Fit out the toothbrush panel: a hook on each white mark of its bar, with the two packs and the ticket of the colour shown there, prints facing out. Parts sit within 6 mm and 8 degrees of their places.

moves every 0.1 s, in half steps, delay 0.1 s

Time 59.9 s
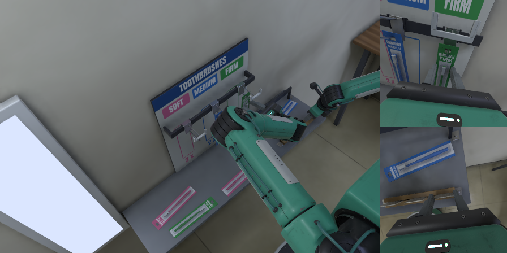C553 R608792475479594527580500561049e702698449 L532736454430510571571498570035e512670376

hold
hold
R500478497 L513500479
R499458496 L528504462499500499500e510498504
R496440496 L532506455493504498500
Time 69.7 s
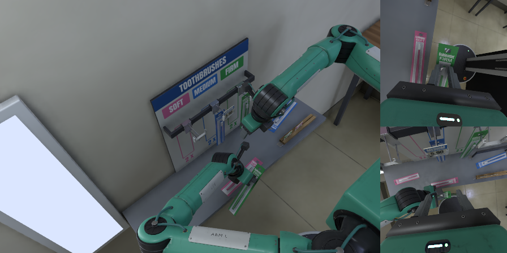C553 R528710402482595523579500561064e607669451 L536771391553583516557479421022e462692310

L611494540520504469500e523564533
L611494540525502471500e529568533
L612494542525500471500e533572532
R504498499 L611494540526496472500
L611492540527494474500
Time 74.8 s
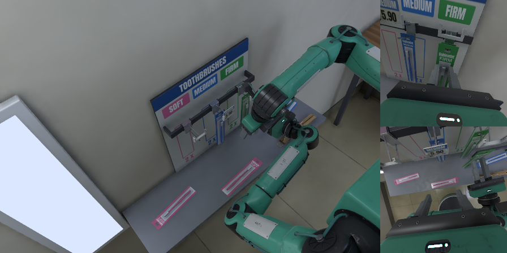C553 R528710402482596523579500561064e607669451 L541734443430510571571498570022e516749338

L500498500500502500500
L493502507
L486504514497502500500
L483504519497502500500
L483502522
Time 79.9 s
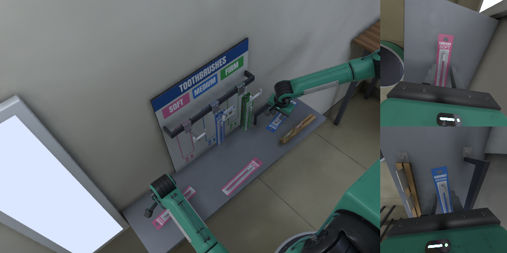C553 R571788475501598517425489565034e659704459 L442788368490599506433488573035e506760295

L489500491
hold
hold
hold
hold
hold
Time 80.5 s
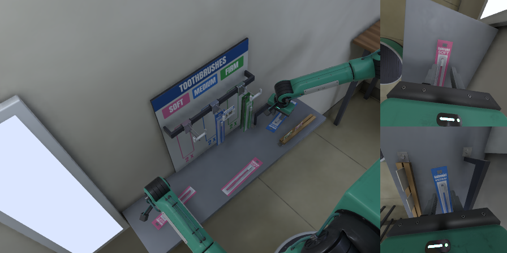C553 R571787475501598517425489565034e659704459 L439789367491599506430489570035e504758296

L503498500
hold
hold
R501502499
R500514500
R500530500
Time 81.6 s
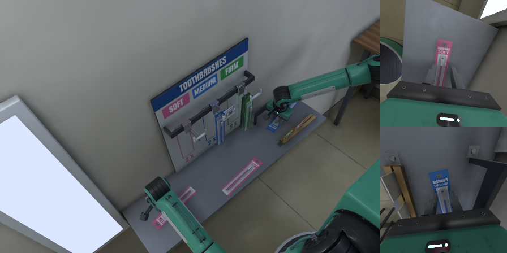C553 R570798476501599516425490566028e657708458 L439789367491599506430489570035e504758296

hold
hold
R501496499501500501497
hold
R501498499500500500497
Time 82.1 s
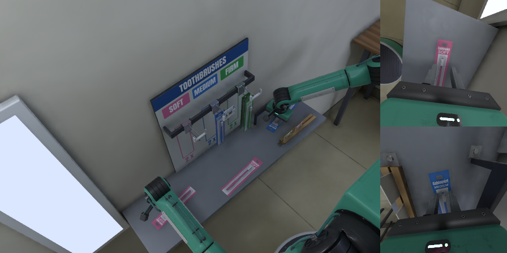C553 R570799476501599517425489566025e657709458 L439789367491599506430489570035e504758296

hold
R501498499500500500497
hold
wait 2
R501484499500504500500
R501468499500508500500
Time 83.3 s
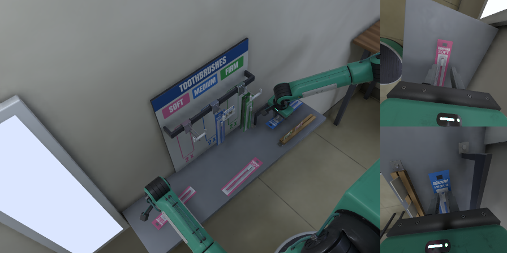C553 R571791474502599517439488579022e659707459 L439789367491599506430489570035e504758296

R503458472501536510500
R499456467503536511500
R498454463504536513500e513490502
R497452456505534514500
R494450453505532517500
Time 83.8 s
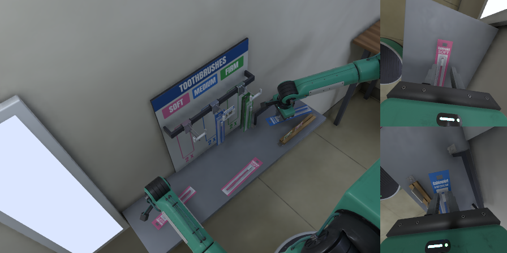C553 R571780467498598518470482594022e664705459 L439789367491599506430489570035e504758296

R490450446507532519500
R487448446508532520500
R480446442509530521500
R477446439509528521500
R471446439509526524500
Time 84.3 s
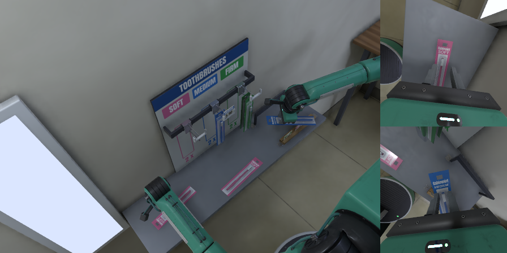C553 R568766453487595527502473596022e666705459 L439789367491599506430489570035e505758296

R464448437511526526500
R459448437509524527500e452514499
R452450438511522528500e442514497
R447452442512520530500
R443454444514518531500
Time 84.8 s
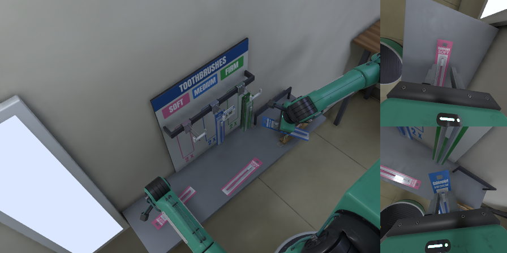C553 R557751435471586542534468589022e652709458 L439789367491599506430489570035e504758296

R442460451514516531500
R437462455514514531500e422506489
R437466463512512533500e424478496
R437470469513512534500e422460500
R440474475513512534500e424458496
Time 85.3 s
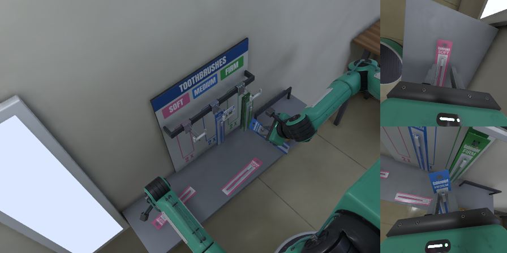C553 R542742424456572555553471580022e636710455 L439789367491599506430489570035e504758296

R441476479513512534500e418436496
R444480485514510531500e410400495
R448482489514510531500e400378485
R453484495514512531500e399380470
R458486499512514533500e400398454
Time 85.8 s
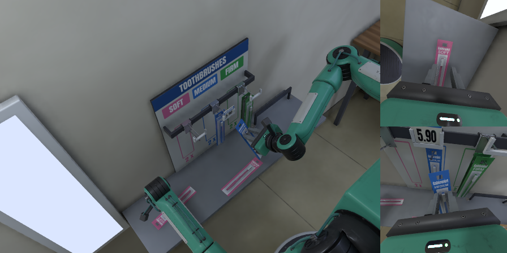C553 R526737419444548568568481570022e613689453 L439789367491599506430489570035e504758296

R462488503514514531500e411422447
R466490505514514531500e423450446
R472490508515516530500e430470445
R480494508514516526500e443490452
R487494507511512520500 Le498496507
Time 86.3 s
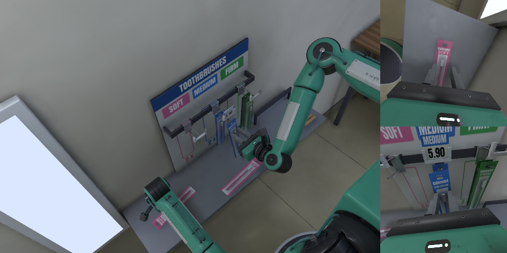C553 R515735419444522580581494559022e591671439 L439789367491599506430489570035e504759296

R494498506508508514500e475506477
R500498503504506507500e483504483
R501494501 L500494500500500500500
hold
hold
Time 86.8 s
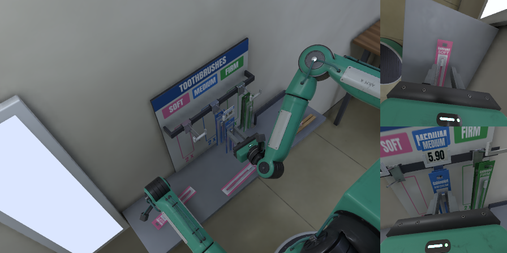C553 R513734421448510585585500552022e584671433 L439789367491599506430489570035e504759296

hold
hold
R506498500
hold
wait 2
R500502508500500503500
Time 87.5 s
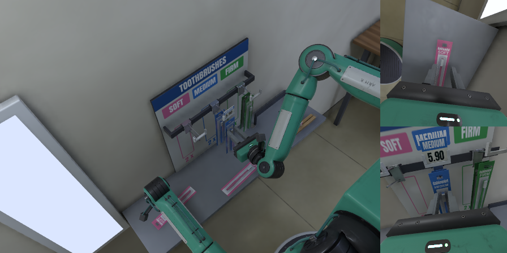C553 R513734421448511585585500552022e585670434 L439789367491599506430489570035e504759296

R497506517e497496497
R491506522e492484491
R485500522e486472483
R485502522e490480487 L504498499
R488504520e499498499
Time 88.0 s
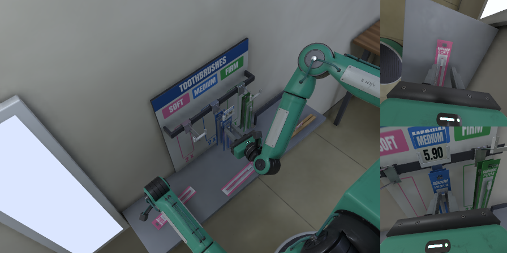C553 R510736426448510585585501552022e583666431 L439789367491599506430489570035e504759296

R494500514e501502501
Re501504501 Le499494504
hold
hold
R504500499500500500513 L500516497497500503500
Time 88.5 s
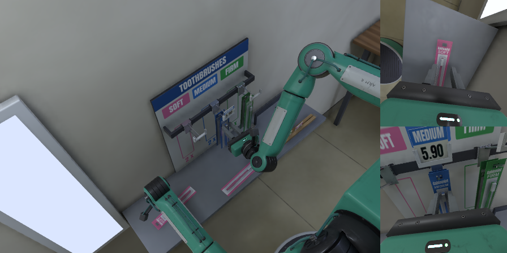C553 R508736428448510585585501552022e583666432 L439789367491599506430489570035e504758296

L497530494496498507500
L497538494
L499538496497500503497
L500532497497500503500
L500524500500500503497
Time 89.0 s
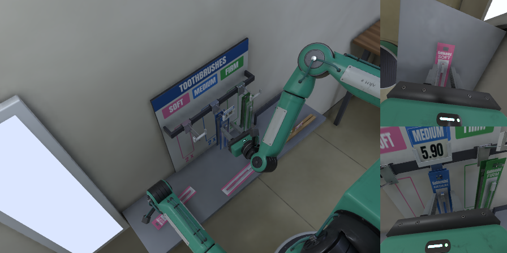C553 R509736428448510585585501552035e583667432 L438797366488599503430490570032e506759295

L500512500
L501502499500500500500
hold
L503496500500500500497
hold
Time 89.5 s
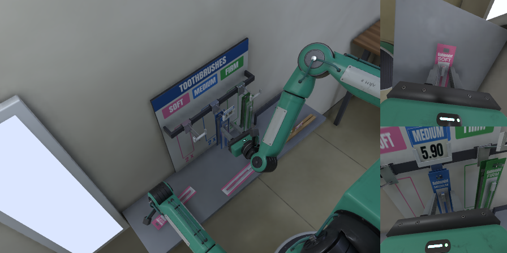C553 R509736428448510585585501552035e583667432 L438800366488599503429489570026e506760295

L503498500500500500497
hold
L503498500500500500497
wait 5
L504496499
hold
L503496500
hold
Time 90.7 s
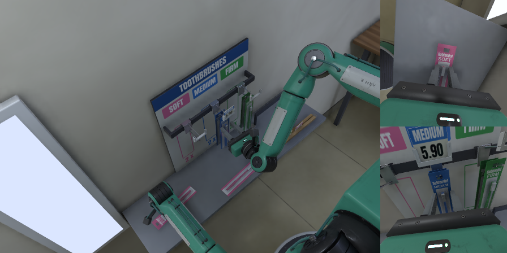C553 R509736428448510585585501552035e583667432 L438800366488599503429489570022e506760295

hold
R516500482 L503482500500502503500
R528502465 L503466500500506506500
R535506458494500497500 L504460499498514510500
R535510464490502493500 L508462500498522516500
R539516477483504486500 L514462500498526521500
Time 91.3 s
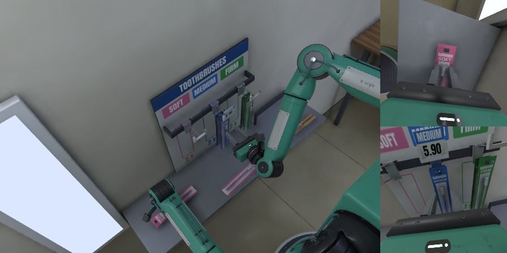C553 R514737421448513584585501552035e583668431 L438794366483598503435486575022e505759293

R544524491475506480529 L518462502497526523500e505504473
R554532504471506478500 L525460503498526524500
R563538514471504478500e549496542 L532460505497526525500
R570544524471502478500e557496548 L537460504497526528500e502502465
R574546528469502480500e570500552 L540464504498526527500
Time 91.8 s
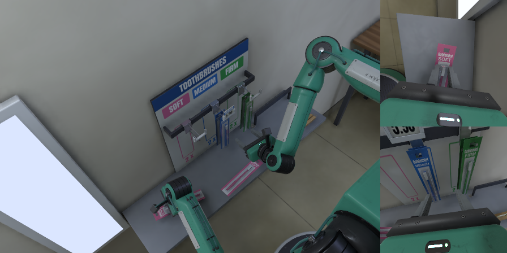C553 R527746421456541580587496549064e590668439 L444784367462592507459477588022e506761285

R583550534469502480500e581504555 L541462505498524527500
R587556538469502480500e588504554 L544466505497522528500e505496468
R587552541469500482500e594498551 L545462507498522530500e505490470
R588554543468500484500e601498547 L545462507498522530500e503492469
R588554540469498485500e608506543 L547466508498522530500e500498475
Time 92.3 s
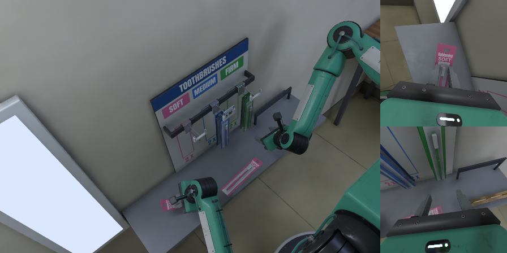C553 R548760432467568565586494550064e612668453 L455775368441580515486472595022e507760275

R587552541471496484500e629530542 L545464509498522530500e500496477
R586552540472494485500e648552538 L545464509499522528500
R586550540472494488500e647552523 L545464512501522530500
R581550538473492490500e638542511 L545464512501520530500
R576544535476490492500e623538498 L542464512501520530500
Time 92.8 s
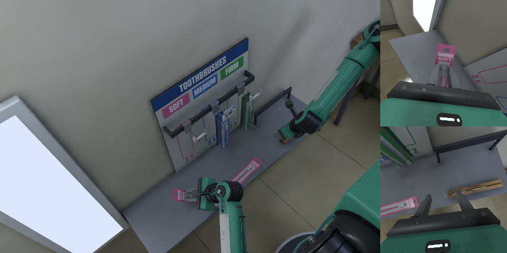C553 R570774444475587543583497555064e646676464 L466765372426561527513474596022e508759268

R559534527483492494500e589526495 L539466515502522531500
R541524519489494497500e551506495 L536466518504522530500
R518512507494498497500e521500499 L534468518504522530500
R506502503499500499500e503498500 L534466520504522530500
Re497502500 L532466522505522528500
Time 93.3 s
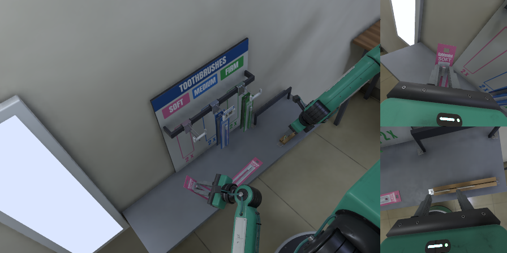C553 R581781450477592531580500560064e667681463 L477756377418538543538480590022e507757264

L529466525507524527500
L526466527507524527500
L525464532507524527500
L522466534508526526500
L519466537509526527500
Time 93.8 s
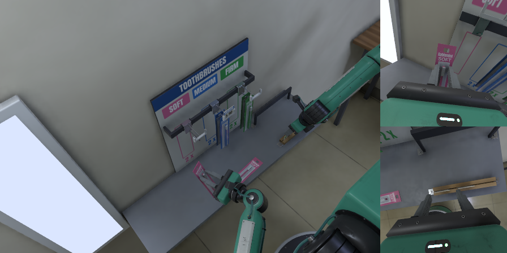C553 R581781450477592531580500560064e667681463 L484747385423516561560488579022e503754262

L515466538509526524500
L512466544511528523500
L508468545511528520500
L505470545511526517500
L501476538510522513500
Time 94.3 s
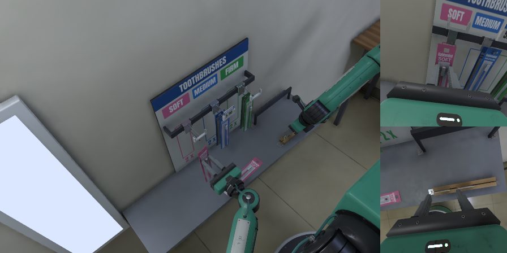C553 R581781450477592531580500560064e667681463 L486739396439494579579497561022e497750263

L501484527505516509500
L501490513
L500494503501502501500
hold
hold
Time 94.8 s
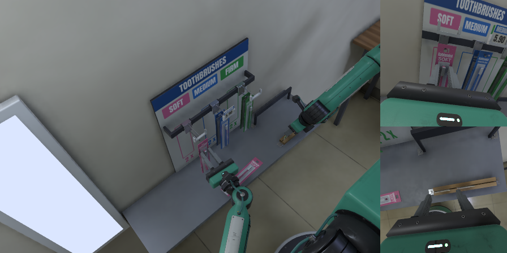C553 R581781450477592531580500560064e667681463 L486736402447488584585500553022e494748265

hold
hold
R499498499 L500498497
hold
L500498497
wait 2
L496494504501498501500
L490492513
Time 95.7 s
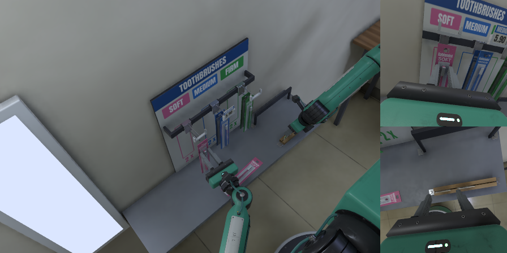C553 R580781450477592531580500560064e667681463 L486736402447488584584500554022e494748265

L484494518500498500500
L483498522500498500500
L478498529
L475500532
L478502526
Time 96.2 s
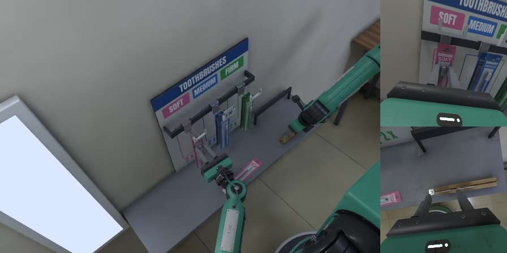C553 R581781450477592531580500560064e667681463 L480736408445488583583500555022e493749270

L485502520
L493502510
hold
L500498497
hold
R499502499 L501498499500500500513
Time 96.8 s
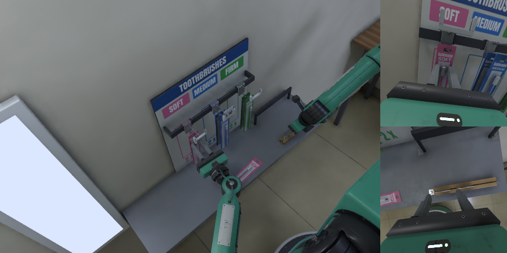C553 R581781450477592531580500560064e667681463 L477736412445488583583500555022e492749274

R494516503 L501498499
R489530505500498500500
R489540505e476520501
R491540505500498500497e477522500
R497536503e484524498
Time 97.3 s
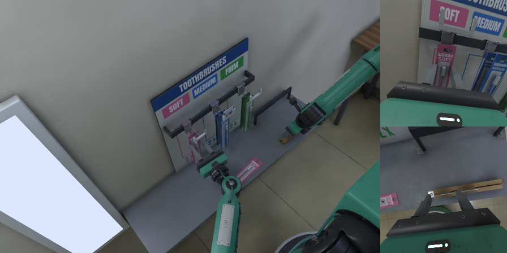C553 R578788451477592531579500561064e662686463 L477736412445488583583500555035e492749274

R500528500e490518498
R501516499501500501497e494508500
hold
hold
R500498497500500500497
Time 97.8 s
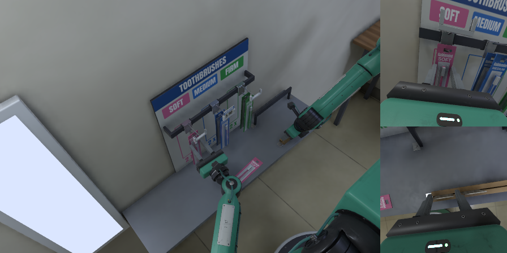C553 R578793452476592531579500561058e661688463 L477736412445488583583500555035e492749274

hold
R501498499500500500497
hold
R501498499500500500497
hold
